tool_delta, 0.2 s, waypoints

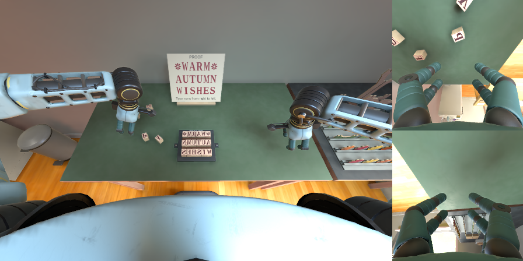R 380 467 223, 39 92 -4, 12 -1 99, 39, tips 18 -27 131, 19 27 131, -19 28 131, -19 -27 131. L -274 452 289, -39 92 1, -1 1 -100, 59, tips 18 38 131, 19 -38 131, -19 -38 131, -19 38 131. Base. Head 0 60. Camera 585, 0 87 50, 100 0 0

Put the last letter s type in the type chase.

done
